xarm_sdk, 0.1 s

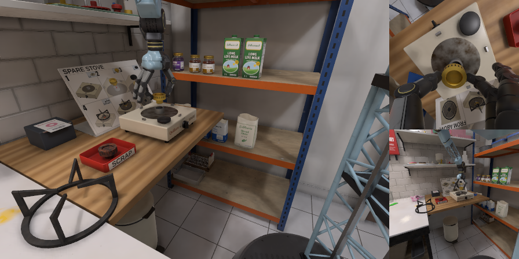R 617 -409 158, 0 0 -100, 79 61 0, 51, tips 0 -38 175, 30 94 177, 0 36 178, -30 94 176. Base. Camera 379 395 379, 9 -90 -43, -99 -10 1
arm.set_servo_cartesian([616.8, -408.6, 158.3, -179.8, 0.2, 127.8])
arm.set_gripper_position(283)
arm.move_thumb(0.0, -38.4, 175.4)
arm.move_index(30.3, 94.4, 176.6)
arm.move_middle(0.0, 35.5, 177.6)
arm.move_ring(-30.3, 94.3, 176.3)
base.move(0.0, 0.0, 0.0)

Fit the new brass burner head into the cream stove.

arm.set_servo_cartesian([618.9, -402.3, 149.7, -179.7, -0.3, 129.2])
arm.set_gripper_position(200)
arm.move_thumb(0.0, -15.1, 168.5)
arm.move_index(30.3, 95.0, 176.0)
arm.move_middle(0.0, 0.3, 165.6)
arm.move_ring(-30.3, 94.1, 176.3)
